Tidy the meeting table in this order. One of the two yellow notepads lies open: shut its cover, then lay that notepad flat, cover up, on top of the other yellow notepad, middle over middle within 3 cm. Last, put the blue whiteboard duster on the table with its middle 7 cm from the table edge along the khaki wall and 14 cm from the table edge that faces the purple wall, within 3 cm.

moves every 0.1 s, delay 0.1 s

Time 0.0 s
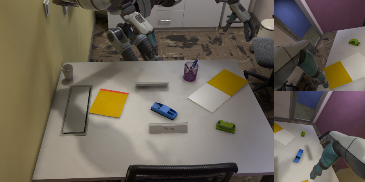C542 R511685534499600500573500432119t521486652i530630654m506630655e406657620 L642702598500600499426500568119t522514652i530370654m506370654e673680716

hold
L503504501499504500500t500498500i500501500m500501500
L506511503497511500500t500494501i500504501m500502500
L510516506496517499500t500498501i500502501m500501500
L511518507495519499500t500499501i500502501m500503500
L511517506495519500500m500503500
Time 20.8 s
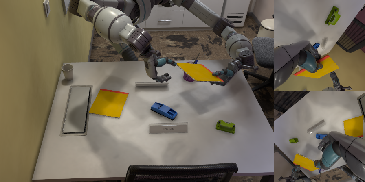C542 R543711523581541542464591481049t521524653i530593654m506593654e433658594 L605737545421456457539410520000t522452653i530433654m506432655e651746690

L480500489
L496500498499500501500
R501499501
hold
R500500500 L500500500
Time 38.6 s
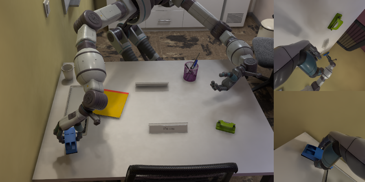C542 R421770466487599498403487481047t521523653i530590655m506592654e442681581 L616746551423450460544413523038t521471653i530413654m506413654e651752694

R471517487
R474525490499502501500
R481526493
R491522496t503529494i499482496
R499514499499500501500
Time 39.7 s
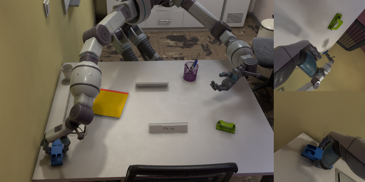C542 R406782460486599498402486487047t522523653i530590655m506591654e452696574 L616746551423450460544413523038t521471653i530413654m506413654e651753693

Rt500499500i500501500m500501500
hold
Rt500501500i500501500m500501500
Rt501500500i500501500m500501500
Rt500496500i500505500m500505500
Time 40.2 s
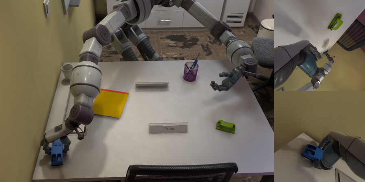C542 R406782460486599498402486487052t522520653i530592655m506593655e452696574 L616746551423450460544413523038t521471653i530413654m506413654e651753693

Rt500494500i500508500m500507500
Rt499496500i500506500m500505500
Rt500499500
R501493500t500501500
R501481500
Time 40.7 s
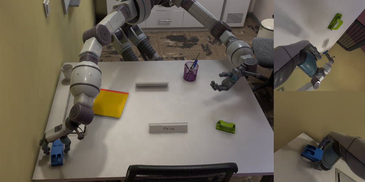C542 R406782460486599498402486487064t522515653i530599655m506600655e452696574 L616746551423450460544413523038t521471653i530413654m506413654e651753693

R504467501
R507457501
R514453501
R524454501
R535462502
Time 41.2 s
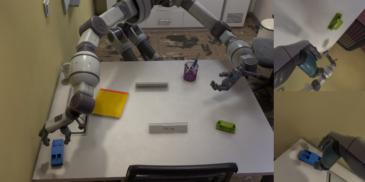C542 R411764460486599498402486487063t522516653i530599655m506600655e448686577 L616746551423450461544413523038t521471653i530413654m506413654e651753693

R542472502 L501500500
R535483502
R520493501
hold
R500501500 L499500500
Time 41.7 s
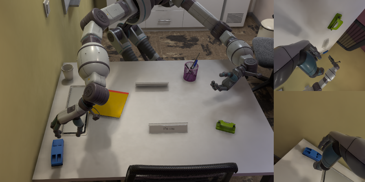C542 R425753461486599498402485488063t522516653i530600655m506600655e450677578 L616746551423450461545413523038t521471653i530413654m506413654e651752693

L499500500
hold
R500500500
hold
hold
hold
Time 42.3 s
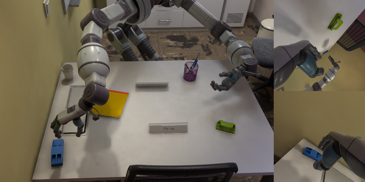C542 R425754461486599498402486487063t522516653i530600655m506600655e450677578 L616746551423450460544413523038t521471653i530413654m506413654e651753694

hold
hold
hold
hold
hold
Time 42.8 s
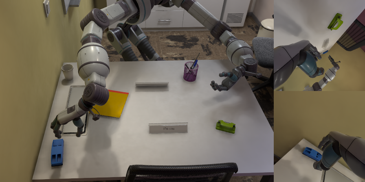C542 R425754461486599498402486487063t522516653i530600655m506600655e450677578 L616746551423450461544413523038t521471653i530413654m506413654e651753694

hold
hold
hold
hold
hold
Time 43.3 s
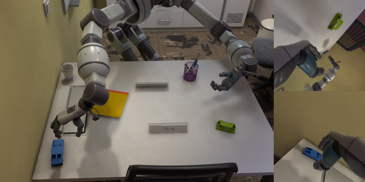C542 R425754461486599498402486487063t522516653i530600655m506600655e450677578 L616746551423450461544413523038t521471653i530413654m506413654e651753694

done
